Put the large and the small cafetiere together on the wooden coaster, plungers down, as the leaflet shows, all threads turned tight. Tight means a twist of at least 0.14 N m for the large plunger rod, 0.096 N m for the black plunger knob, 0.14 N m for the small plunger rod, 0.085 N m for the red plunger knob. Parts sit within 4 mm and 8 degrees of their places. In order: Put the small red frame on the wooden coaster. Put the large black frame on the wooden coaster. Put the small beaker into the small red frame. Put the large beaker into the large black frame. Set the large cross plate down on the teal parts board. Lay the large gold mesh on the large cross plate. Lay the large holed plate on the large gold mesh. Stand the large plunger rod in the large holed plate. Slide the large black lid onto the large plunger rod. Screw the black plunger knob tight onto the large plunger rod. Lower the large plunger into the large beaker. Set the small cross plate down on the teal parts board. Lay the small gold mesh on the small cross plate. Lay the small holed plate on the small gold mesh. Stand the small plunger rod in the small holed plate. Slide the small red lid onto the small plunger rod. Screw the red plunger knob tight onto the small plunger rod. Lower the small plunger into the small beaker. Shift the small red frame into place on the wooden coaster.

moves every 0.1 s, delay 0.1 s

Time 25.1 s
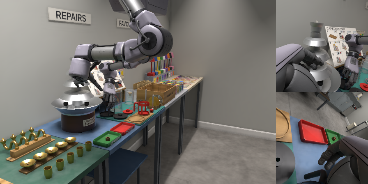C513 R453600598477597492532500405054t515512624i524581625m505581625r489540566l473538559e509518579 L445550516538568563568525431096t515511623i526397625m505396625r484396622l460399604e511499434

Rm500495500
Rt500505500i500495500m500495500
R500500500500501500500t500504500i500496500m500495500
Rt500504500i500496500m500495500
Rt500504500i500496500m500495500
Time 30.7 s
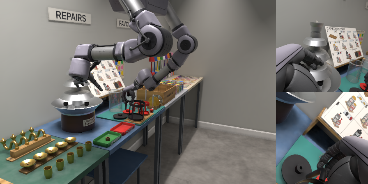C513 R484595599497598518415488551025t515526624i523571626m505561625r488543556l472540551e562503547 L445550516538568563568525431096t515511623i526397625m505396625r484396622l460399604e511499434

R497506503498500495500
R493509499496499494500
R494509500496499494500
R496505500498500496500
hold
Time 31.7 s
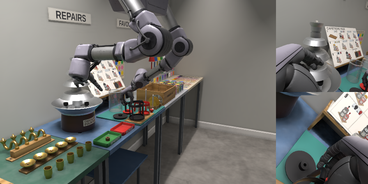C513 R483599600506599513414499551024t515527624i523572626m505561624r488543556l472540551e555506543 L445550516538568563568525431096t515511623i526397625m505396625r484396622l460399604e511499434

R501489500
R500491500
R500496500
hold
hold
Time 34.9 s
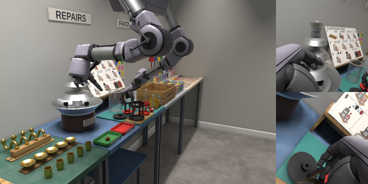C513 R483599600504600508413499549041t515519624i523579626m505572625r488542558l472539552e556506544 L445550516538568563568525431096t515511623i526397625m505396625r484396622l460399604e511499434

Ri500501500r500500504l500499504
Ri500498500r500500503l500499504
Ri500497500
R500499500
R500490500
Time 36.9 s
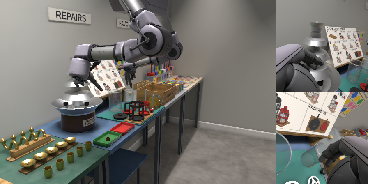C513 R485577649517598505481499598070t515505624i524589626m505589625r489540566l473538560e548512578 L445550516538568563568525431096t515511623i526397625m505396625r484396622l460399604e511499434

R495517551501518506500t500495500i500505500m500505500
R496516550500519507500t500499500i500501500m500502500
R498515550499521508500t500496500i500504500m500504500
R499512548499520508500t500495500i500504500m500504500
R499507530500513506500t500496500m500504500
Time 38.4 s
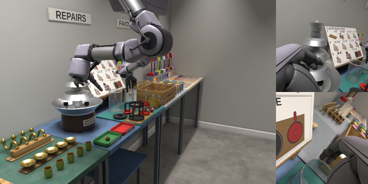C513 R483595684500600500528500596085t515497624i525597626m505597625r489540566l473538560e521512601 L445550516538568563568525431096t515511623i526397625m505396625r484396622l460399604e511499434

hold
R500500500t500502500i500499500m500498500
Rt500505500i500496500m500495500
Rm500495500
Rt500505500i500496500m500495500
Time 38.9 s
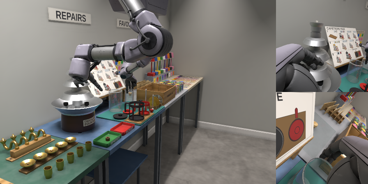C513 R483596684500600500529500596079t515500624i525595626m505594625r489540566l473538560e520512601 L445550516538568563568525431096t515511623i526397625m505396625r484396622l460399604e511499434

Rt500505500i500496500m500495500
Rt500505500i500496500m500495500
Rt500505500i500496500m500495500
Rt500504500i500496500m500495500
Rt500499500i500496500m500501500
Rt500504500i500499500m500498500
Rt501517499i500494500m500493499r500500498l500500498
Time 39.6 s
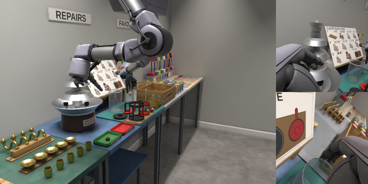C513 R483596684500600500529500596068t515505624i524588625m505588625r489540566l473538560e520512601 L445550516538568563568525431096t515511623i526397625m505396625r484396622l460399604e511499434

Rt502528497i499489500m500487498r500500497
Rt502530496i499486500m500485498l500500497
Rt502531495i499484499m500483497r500500497
Rr500500497l500500498
Ri499484499l500500498
Rr500500497l500500498
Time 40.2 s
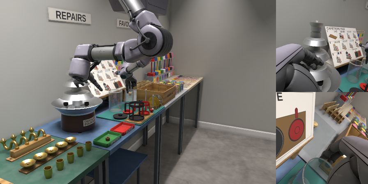C513 R483596684500600500529500596064t515508624i524588625m505587625r489540561l473538556e520512601 L445550516538568563568525431096t515511623i526397625m505396625r484396622l460399604e511499434

R500498499
R502491495500499500500r500501497l500501498
R506482489500498500500
R512476476500497500500
R516473464500496500500r500501499l500501498
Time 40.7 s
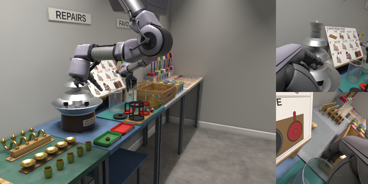C513 R484592682500600500527500596063t515508624i524587625m505587625r488541557l473539553e526512600 L445550516538568563568525431096t515511623i526397625m505396625r484396622l460399604e511499434

R518474458500495500500
R518474457500494500500
R517476456499494500500r500501499l500501499
R517479454499493500500
R516480453499493500500
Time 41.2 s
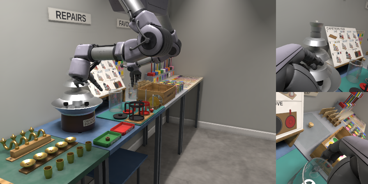C513 R492578660500600501518499598063t515508624i524587625m505587625r488542556l472540551e553507589 L445550516538568563568525431096t515511623i526397625m505396625r484396622l460399604e511499434

R516482452499493500500
R517487453500492500500
R519492453500492500500
R521498453499492500500
R521503456499492500500
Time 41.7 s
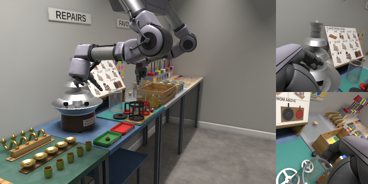C513 R501569634500600501504499600063t515508624i524587625m505587625r488543556l472540551e570500571 L445550516538568563568525431096t515511623i526397625m505396625r484396622l460399604e511499434

R519505462500494500500
R515505472500496501500
R508503485499497501500
hold
hold
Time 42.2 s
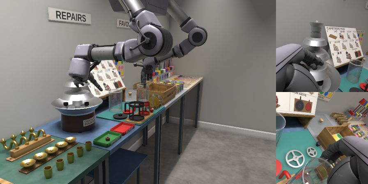C513 R510571616500600500494500600063t514508624i524587625m505587625r488543556l472540551e577492553 L445550516538568563568525431096t515511623i526397625m505396625r484396622l460399604e511499434

hold
R502505501
R504510501
R503511501
R500510501499500501500
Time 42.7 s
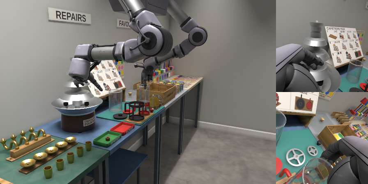C513 R510573617500600500494500600063t515508624i524587625m505587625r488543556l472540551e577492553 L445550516538568563568525431096t515511623i526397625m505396625r484396622l460399604e511499434

R499510503497500500500t504530495
R500510504495500499500
R501510502
R500508500499500500500
R500503501
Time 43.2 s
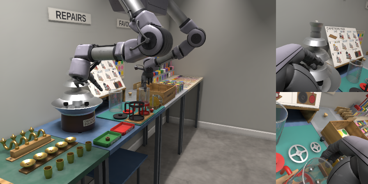C513 R510578618500600494494506600063t516508624i524587625m505586625r488543556l472540551e576494557 L445550516538568563568525431096t515511623i526397625m505396625r484396622l460399604e511499434

R500502503
R500503502
R500504500
R500504498502500500500
R500504496503500500500
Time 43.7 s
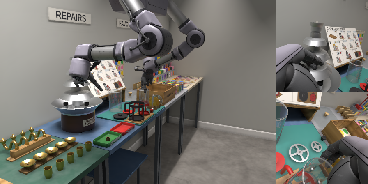C513 R510580618500600494494506600063t516508624i524587625m505586625r488543556l472540551e575495558 L445550516538568563568525431096t515511623i526397625m505396625r484396622l460399604e511499434

R500504495503501501500
R500504496503500501500
R501503498502500500500t501530495i499485499
hold
hold
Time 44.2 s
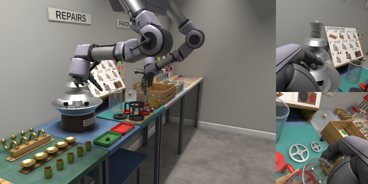C513 R511582617499600499494501600063t516508624i524587625m505586625r488543556l472540551e573496553 L445550516538568563568525431096t515511623i526397625m505396625r484396622l460399604e511499434

R500510500
R499521500501500500500
R499522500
R500516499
R501512500
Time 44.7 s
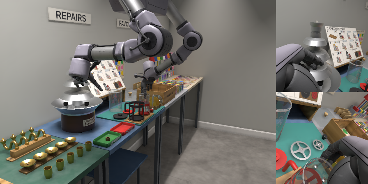C513 R510589617499600500494500600063t514508624i524587625m505586625r488543556l472540551e570499553 L445550516538568563568525431096t515511623i526397625m505396625r484396622l460399604e511499434

R500509500
R500505500
hold
hold
R501493499t504530496
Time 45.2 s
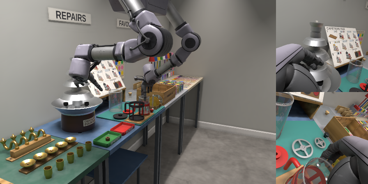C513 R510593617499600500494500600063t514508624i524587625m505587625r488543556l472540551e568500554 L445550516538568563568525431096t515511623i526397625m505396625r484396622l460399604e511499434

R501485499
R500487500
L500500500
hold
hold
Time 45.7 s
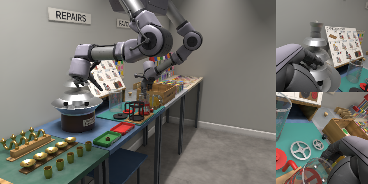C513 R510588617499600500494500600063t515508624i524587625m505586625r488543556l472540551e570498553 L445550516538568563568525431096t515511623i526397625m505396625r484396622l460399604e511499434

R500506501
R500512501
R500512500
R501510500
hold
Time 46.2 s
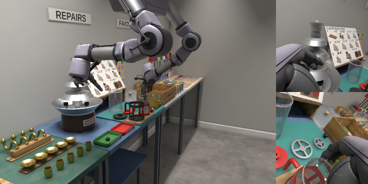C513 R510592617499600500494500600063t515508624i524587625m505586625r488543556l472540551e569500554 L445550516538568563568525431096t515511623i526397625m505396625r484396622l460399604e511499434

hold
R500503499
hold
R500502499
R500494499
R500486499
R500487500t502531495i499486499
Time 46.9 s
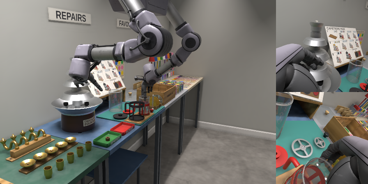C513 R511592617499600500494500600063t515508624i524586625m505586625r488543556l472540551e569500553 L445550516538568563568525431096t515511623i526397625m505396625r484396622l460399604e511499434

hold
hold
hold
R499505501500502499500
R499510501500504499500
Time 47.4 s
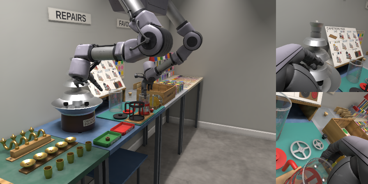C513 R511589617500600500495500600063t515508624i524586625m505586625r488543556l472540551e570498553 L445550516538568563568525431096t515511623i526397625m505396625r484396622l460399604e511499434

R499510500500505499500
R500508500500505499500
R500505500500500500500
R500502500500493500500
R501500500500490500500
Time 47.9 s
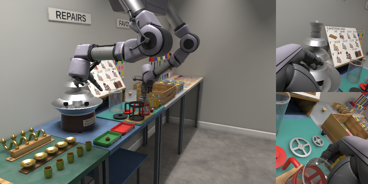C513 R510593617501600500498500600063t515508624i524586625m505586625r488543556l472540551e567501553 L445550516538568563568525431096t515511623i526397625m505396625r484396622l460399604e511499434

R500499500500491500500
R500500500500498500500
R500501500500505500500
hold
hold
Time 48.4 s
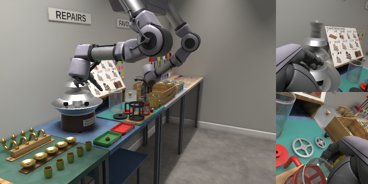C513 R510593617501600500493500600063t515508624i524586625m505586625r488543556l472540551e568500554 L445550516538568563568525431096t515511623i526397625m505396625r484396622l460399604e511499434

hold
hold
R500501500
R500502501t501524498i500490500m500488499
Rt500508500i500496500m500496500
Rt500499500i500501500m500501500
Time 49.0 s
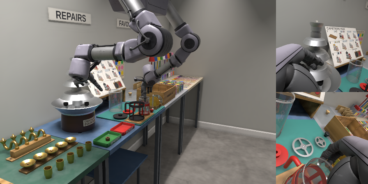C513 R510594617501600500494500600063t515508624i524586625m505586625r488543556l472540551e567501554 L445550516538568563568525431096t515511623i526397625m505396625r484396622l460399604e511499434

hold
Rt501500500i500501500m500501500
Rt501500500m500501500
Rt500498500i500503500m500503500
Rt500493500i501507500m500507500r500499503l500499502
Rt500491500i501509500m500508500r500498506l500499504
Rt500494500i501505500r500497507l500499504
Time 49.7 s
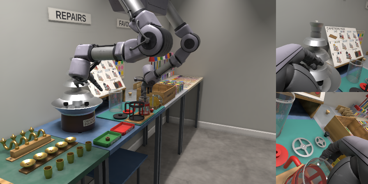C513 R510594617501600500494500600076t515501624i525593625m505592625r488542557l472540552e567501554 L445550516538568563568525431096t515511623i526397625m505396625r484396622l460399604e511499434

Rt500499500i500501500m500501500r500499506l500499505
Ri500498500r500500504l500499504
Rm500499500r500500503l500499504
hold
R500499500
R500492500
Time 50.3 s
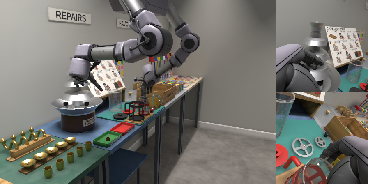C513 R510594617501600500494500600082t515498624i525595625m505595625r489540565l473538559e567501554 L445550516538568563568525431096t515511623i526397625m505396625r484396622l460399604e511499434

R500485500
R501482500
R500482500500499499500t500499500i500501500m500501500
R498482502497491495500
R495482505494482490500m500502500
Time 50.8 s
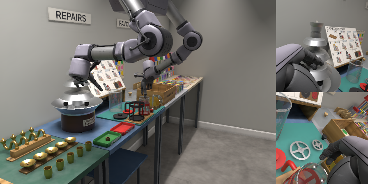C513 R511587617502600500493500600082t515498624i525595625m505595625r489540566l473538559e571498553 L445550516538568563568525431096t515511623i526397625m505396625r484396622l460399604e511499434

R493483506493476487500i500501500
R490485506493473487500t500499500i500502500
R485489509493472487500m500501500
R481492515494471487500t500499500m500501500
R478495522495470488500t500499500i500501500m500502500
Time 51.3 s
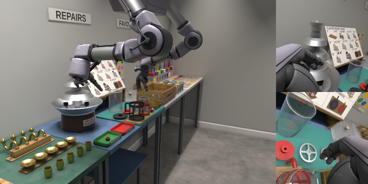C513 R507578620525597494454518587086t515496624i525598625m505597625r489540566l473538559e573498564 L445550516538568563568525431096t515511623i526397625m505396625r484396622l460399604e511499434

R476496528496469488500t500499500
R473496536496469488500t500498500i500501500m500502500
R471496543497470488500
R472494547497473489500i500501500
R473493547497475490500i500501500m500501500
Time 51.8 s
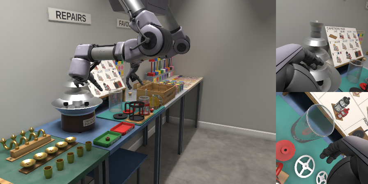C513 R494576638547588507421538547090t515494624i525599625m505599625r489540566l473538559e560504586 L445550516538568563568525431096t515511623i526397625m505396625r484396622l460399604e511499434

R474490549496475491500t500499500i500502500m500502500
R475487547495475492500i500501500m500501500
R477486543492474494500t500498500i500501500m500502500
R477488536489472495500m500501500
R480492522488472498500i500501500m500502500
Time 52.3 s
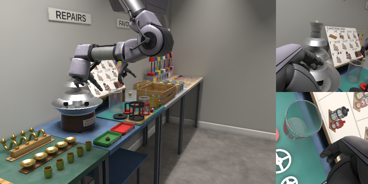C513 R481570664553582522416554502094t514492624i525601625m505601625r489540566l473538559e539505607 L445550516538568563568525431096t515511623i526397625m505396625r484396622l460399604e511499434

R481497508486471501500t501499500i500501500
R484503495484471503500i500502500m500502500
R485507484484472504500
R486511474484472507500t500498500i500501500m500502500
R486513468484473509500i500501500
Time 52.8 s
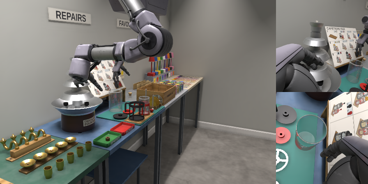C513 R471569667538589524429545446096t515491624i526604625m505604625r489540566l473538559e524503616 L445550516538568563568525431096t515511623i526397625m505396625r484396622l460399604e511499434

R487514462483474510500m500502500
R487514458483474512500m500501500
R488513456484475514500t500499500i500502499m500501500
R490511457485478514500m500501500
R493506473490486509500
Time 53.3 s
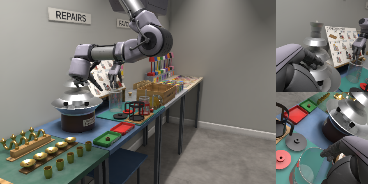C513 R462577646509599508460511409096t515489623i526603625m505605625r489540566l473538559e519506612 L445550516538568563568525431096t515511623i526397625m505396625r484396622l460399604e511499434

R498502492
hold
R501500500
R500501500
R500507500
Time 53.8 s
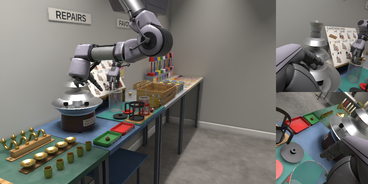C513 R460579639500600500472500404096t515488623i526602626m505606625r489540566l473538559e518507610 L445550516538568563568525431096t515511623i526397625m505396625r484396622l460399604e511499434

R500514500
R500517500
R500516500
R500510500
hold
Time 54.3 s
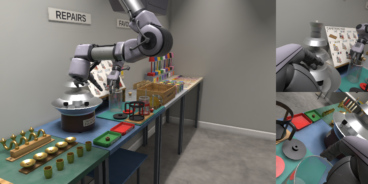C513 R460586639500600499471499404096t515488623i526602626m505606625r489540566l473538559e514508609 L445550516538568563568525431096t515511623i526397625m505396625r484396622l460399604e511499434

Ri501505498
Rt500502501i500503499m500498500
Rt500505501i500502499m500495500
hold
Rt500501501m500495500
Rm500495500
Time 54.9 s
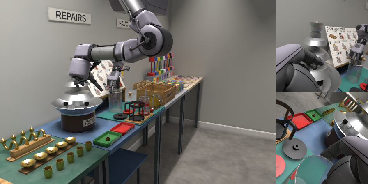C513 R460586639500600500471500404096t515489623i526602626m505602625r489540566l473538559e513508609 L445550516538568563568525431096t515511623i526397625m505396625r484396622l460399604e511499434

Rm500495500
Rm500495500
Rt500509503i500499500m500498500
Rt501521505i500494502m500493501r500501498l500500498
Rt501532505i499489503m500488500r500500497
Rt501533504i499488503m500485500l500500497
Ri499487502m500484499r500500497
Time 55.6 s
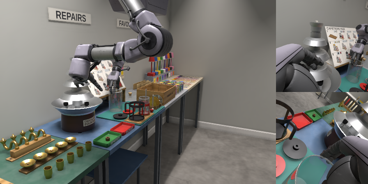C513 R460586639500600500472500404092t515492624i525600626m505598626r489540564l473538558e513508609 L445550516538568563568525431096t515511623i526397625m505396625r484396622l460399604e511499434

Rt501530503r500500497l500500498
Rm500483499l500500498
Rr500500497l500500498
R500498499
R503489498r500501497l500501498
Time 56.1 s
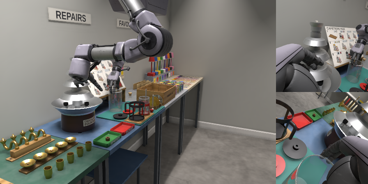C513 R460586639500600500471500404090t515493625i525599626m505599625r489540559l473538554e513508609 L445550516538568563568525431096t515511623i526397625m505396625r484396622l460399604e511499434

R508478497
R517468494
R524462489500499500500r500501499l500501498
R529458485
R529459484499499500500
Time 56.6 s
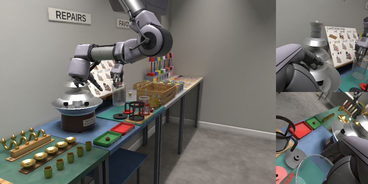C513 R468571635500600501472501404090t515494625i525599626m505599625r488541557l472539552e530505611 L445550516538568563568525431096t515511623i526397625m505396625r484396622l460399604e510499434

R526464480t500528503i500488503r500501499l500501499
R524468474499499500500
R523474466
R522480461499499500500
R522485457499498501500
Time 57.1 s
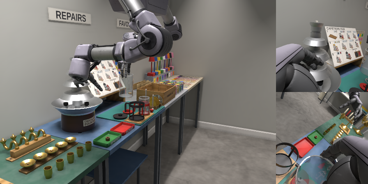C513 R481553620501600501474501403091t514493625i525600626m505599625r488543556l472541551e557485622 L445550516538568563568525431096t515511623i526397625m505396625r484396622l460399604e510499434

R522491458499498501500
R525500458499498500500
R526509460499497500500
R522512467499497500500
R517511475t502528503i499487502
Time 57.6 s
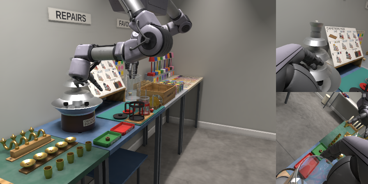C513 R494553597500600500479500402090t514493625i525600626m505599625r488543556l472541551e569473620 L445550516538568563568525431096t515511623i526397625m505396625r484396622l460399604e510499434

R509506487500499500500
hold
hold
Rt503530503i500490502
R500501500
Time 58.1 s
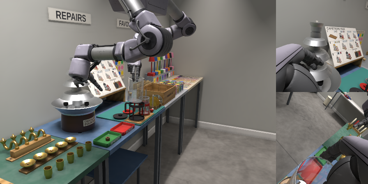C513 R497555592500600500480500402091t513492624i525598627m505597626r488543556l472541551e574478611 L445550516538568563568525431096t515511623i526397625m505396625r484396622l460399604e511499434

R501505499499500498500
R502509498498500496500
R501510498
R500509499
R500508498502500500500
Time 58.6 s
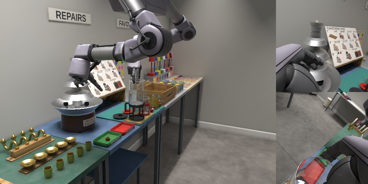C513 R498559592504600498480499402090t515492624i525598627m505597626r488543556l472541551e573484605 L445550516538568563568525431096t515511623i526397625m505396625r484396622l460399604e511499434

R499507496503500499500
R498505495503500499500
R499504496503500499500
R500504498
R500504499501500500500
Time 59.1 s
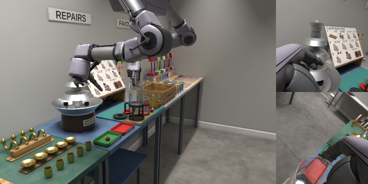C513 R498562590505600503480504402090t515492624i525598627m505597626r488543556l472541551e572492594 L445550516538568563568525431096t515511623i526397625m505396625r484396622l460399604e511499434

R500503500
R499502498
R499502499
R500503500
R501504502499500501500
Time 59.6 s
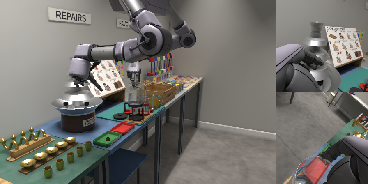C513 R498564589505600503480504402090t515492624i525598627m505597626r488543556l472541551e571495590 L445550516538568563568525431096t515511623i526397625m505396625r484396622l460399604e511499434

R501506504497500501500
R500507506497500501500
R499508506497500501500t500529503i500490502m499486500
R500508504t500532503m500487500
hold
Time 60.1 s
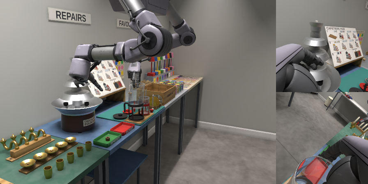C513 R498564591504600499481499402091t516492624i525599626m505597625r488543556l472541551e571492595 L445550516538568563568525431096t515511623i526397625m505396625r484396622l460399604e510499434

hold
hold
R499502502
R499496502
R499492501
